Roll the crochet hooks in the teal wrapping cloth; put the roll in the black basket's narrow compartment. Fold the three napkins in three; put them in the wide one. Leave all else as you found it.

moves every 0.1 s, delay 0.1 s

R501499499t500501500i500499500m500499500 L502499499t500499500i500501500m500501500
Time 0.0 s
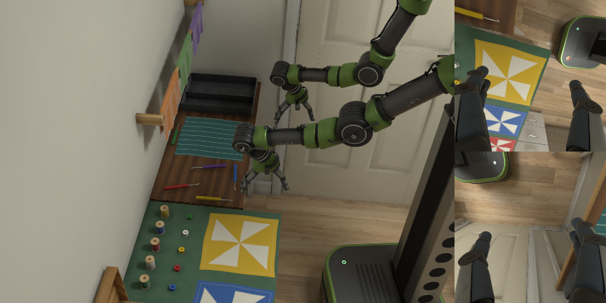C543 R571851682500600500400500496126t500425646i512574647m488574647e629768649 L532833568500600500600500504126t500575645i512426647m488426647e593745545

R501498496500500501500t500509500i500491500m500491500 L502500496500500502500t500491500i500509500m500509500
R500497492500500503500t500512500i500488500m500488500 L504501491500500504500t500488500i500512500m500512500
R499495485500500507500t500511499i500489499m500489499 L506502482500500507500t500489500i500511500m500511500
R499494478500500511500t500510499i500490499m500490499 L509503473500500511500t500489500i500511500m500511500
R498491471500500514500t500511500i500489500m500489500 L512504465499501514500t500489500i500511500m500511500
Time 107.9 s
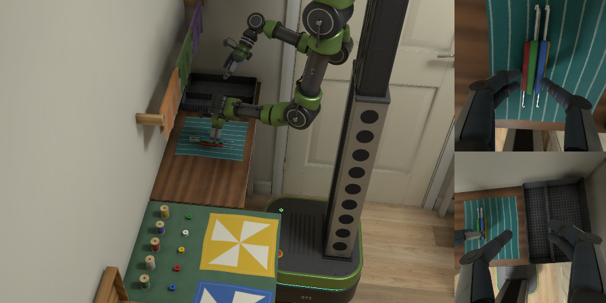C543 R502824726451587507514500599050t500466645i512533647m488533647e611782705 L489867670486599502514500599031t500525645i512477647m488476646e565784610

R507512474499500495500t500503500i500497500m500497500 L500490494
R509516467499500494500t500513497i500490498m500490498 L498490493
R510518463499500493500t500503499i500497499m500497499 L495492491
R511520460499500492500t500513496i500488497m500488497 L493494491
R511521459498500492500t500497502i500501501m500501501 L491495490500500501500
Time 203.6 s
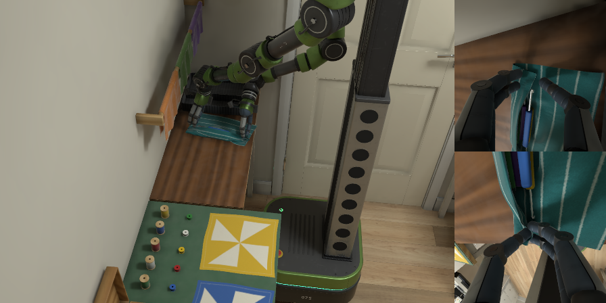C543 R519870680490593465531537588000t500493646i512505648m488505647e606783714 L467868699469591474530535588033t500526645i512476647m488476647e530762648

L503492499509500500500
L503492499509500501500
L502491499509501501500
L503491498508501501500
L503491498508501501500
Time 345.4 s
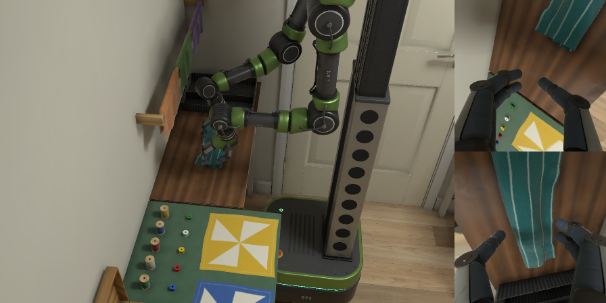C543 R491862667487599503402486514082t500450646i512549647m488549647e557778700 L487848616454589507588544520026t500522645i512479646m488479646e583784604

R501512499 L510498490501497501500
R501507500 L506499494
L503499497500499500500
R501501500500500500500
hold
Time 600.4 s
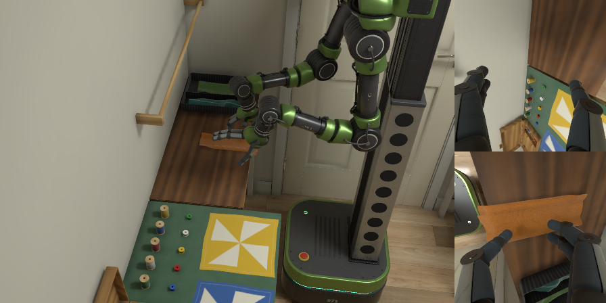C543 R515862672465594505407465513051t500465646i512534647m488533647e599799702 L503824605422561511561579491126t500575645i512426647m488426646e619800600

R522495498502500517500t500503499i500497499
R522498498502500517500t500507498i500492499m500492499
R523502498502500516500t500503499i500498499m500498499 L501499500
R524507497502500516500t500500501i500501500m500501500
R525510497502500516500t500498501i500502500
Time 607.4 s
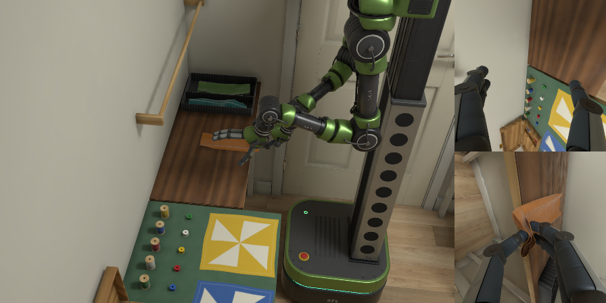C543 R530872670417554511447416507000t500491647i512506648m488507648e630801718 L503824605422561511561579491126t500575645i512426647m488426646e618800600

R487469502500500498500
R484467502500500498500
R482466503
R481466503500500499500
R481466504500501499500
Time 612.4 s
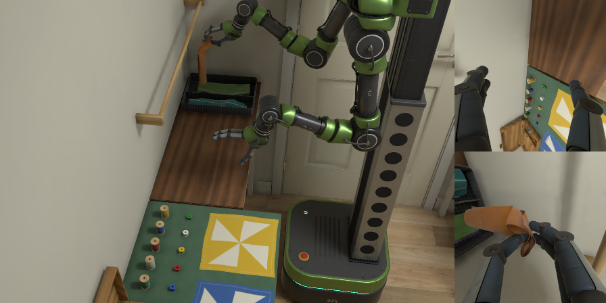C543 R480805763411545512456411506000t500491647i512506648m488507648e593797722 L503824605422561511561579491126t500575645i512426647m488426646e619800600

R486508521
R486510513
R489509507
R492507503501501501500
hold
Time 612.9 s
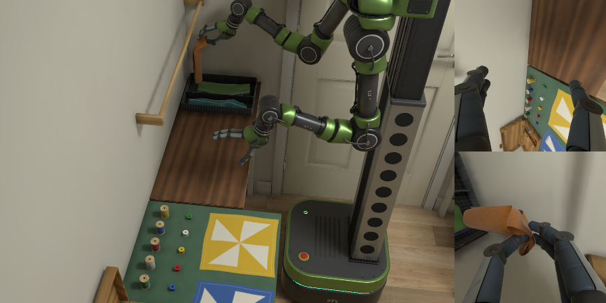C543 R474808769411545512456410506000t500492647i512506648m488506648e589795725 L503824605422561511561579491126t500575645i512426647m488426646e619800600

hold
R501500499500500500500
hold
hold
hold
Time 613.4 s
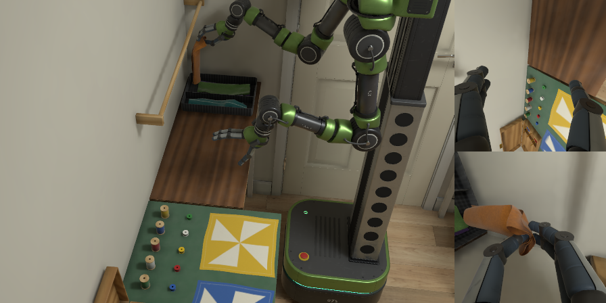C543 R474809769411544513456410506000t500492647i512506648m488506648e589795725 L503824605422561511561579491126t500575645i512426647m488426646e619800600

hold
hold
R501498500
R501498499
hold
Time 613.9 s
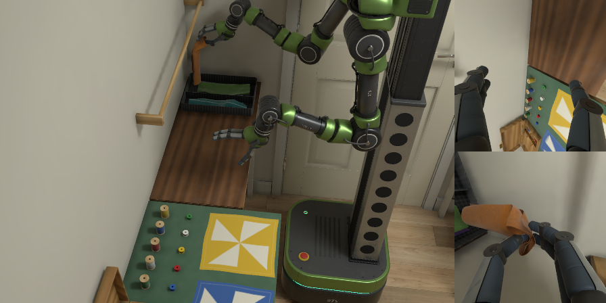C543 R474809769411544513456410506000t500492647i512506648m488506648e589795725 L503824605422561511561579491126t500575645i512426647m488426646e619800600

hold
hold
hold
hold
hold
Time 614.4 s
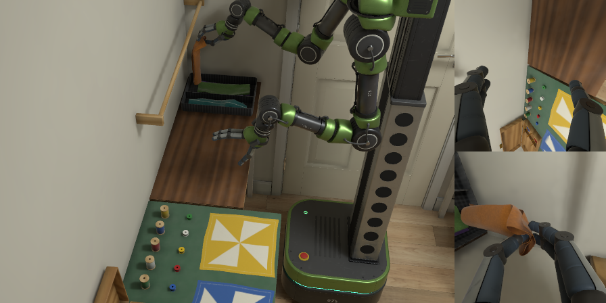C543 R474809769411544513456410506000t500492647i512506648m488506648e589795725 L503824605422561511561579491126t500575645i512426647m488426646e619800600

hold
hold
hold
hold
R501501500
R502505500500499499500
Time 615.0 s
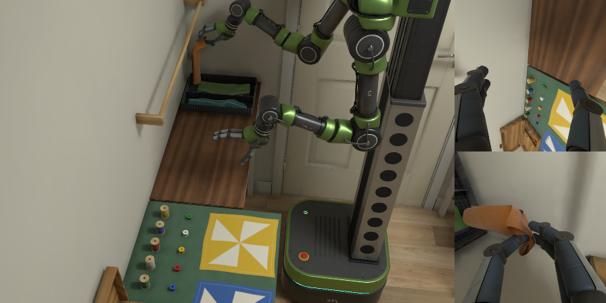C543 R474809769411544513456410506000t500492647i512506648m488506648e589795725 L503824605422561511561579491126t500575645i512426647m488426646e619800600

R502510500499499497500
R503515499499500496500
R504518499499500495500
R507520498499500494500
R511519498499500494500
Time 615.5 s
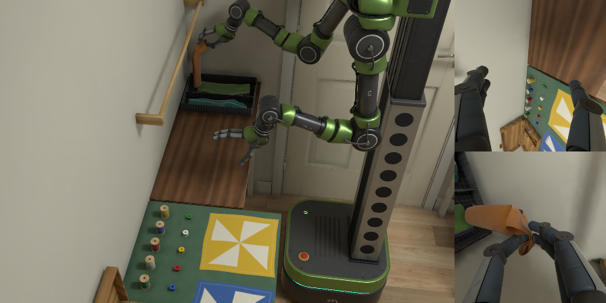C543 R474814769413548512452412507000t500492647i512506648m488506648e589795725 L503824605422561511561579491126t500575645i512426647m488426646e619800600

R515518498499500493500
R518517498499500493500
R519516497499500493500
R520516497499500494500
R520516497499500494500
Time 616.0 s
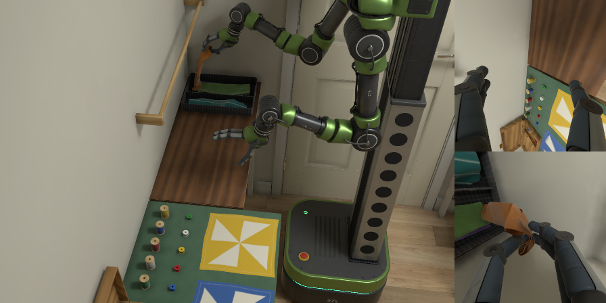C543 R481822768418557511444418508000t500492647i512506648m488506648e592796724 L503824605422561511561579491126t500575645i512426647m488426646e619800600

R520517497499500493500
R519516497499500493500
R519517497499500493500
R519517498500500493500
R519517497500500493500
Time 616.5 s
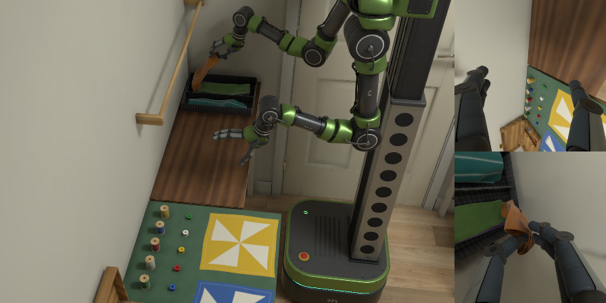C543 R488829767424564510437423509000t500492647i512506648m488506648e595797723 L503824605422561511561579491126t500575645i512426647m488426646e619800600

R519517497499500493500
R519517497499500494500
R519517497499500494500
R519517497499500493500
R519517497499500493500
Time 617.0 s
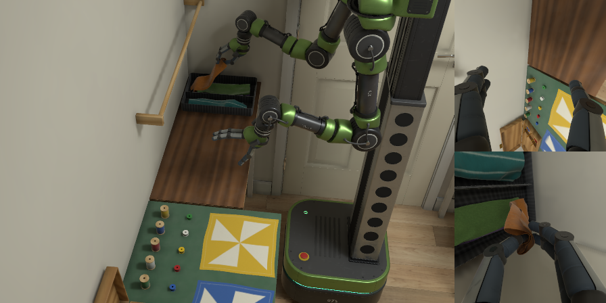C543 R496837765430571509430430510000t500492647i512506648m488506647e598798721 L503824605422561511561579491126t500575645i512426647m488426646e619800600

R519517497499500493500
R519517497499500493500
R518517498499500493500
R518518498500500493500
R517518498499500493500
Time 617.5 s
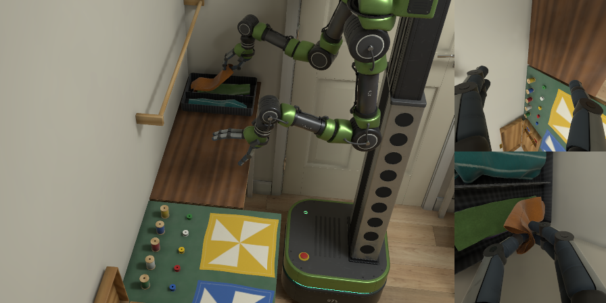C543 R503844764438578508423437511000t500492647i512506648m488506647e600799720 L503824605422561511561579491126t500575645i512426647m488426646e619800600

R517519497499500493500
R516519498499500492500
R516520498499500492500
R516520498499500492500
R516519497499500492500
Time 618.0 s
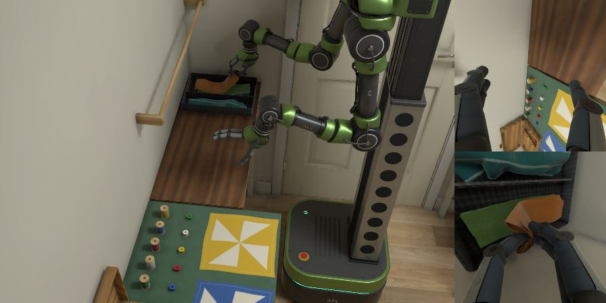C543 R510853764446584507417446511000t500492647i512506648m488506647e601799720 L503824605422561511561579491126t500575645i512426647m488426646e619800600

R517519497499500492500
R517518497499500492500
R516517497499500492500
R515514498500500493500
R512511499500500495500
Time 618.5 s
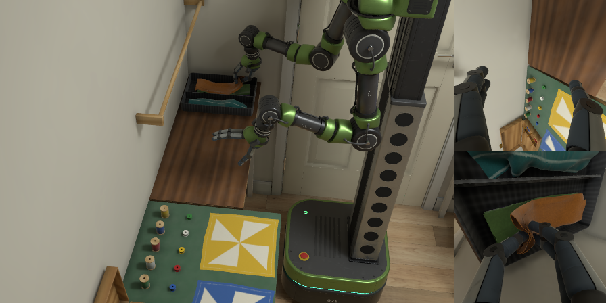C543 R517861763456590506411455512000t500492647i512506648m488506647e601799720 L503824605422561511561579491126t500575645i512426647m488426646e619800600

R509507499500500496500
R506504499
hold
hold
hold
